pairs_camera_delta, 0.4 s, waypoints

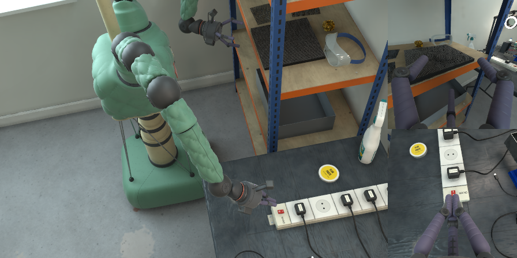R 274 259 1469, 79 33 52, 36 45 -82, 2. L 188 -389 1765, 89 29 -34, -43 37 -82, 100. Camera 1474, -12 -59 -80

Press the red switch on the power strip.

R: position x=+32 y=+27 z=+37 rotation rx=-0.3 ry=+0.3 rz=+0.1 grip=-2 | L: position x=+0 y=-1 z=+0
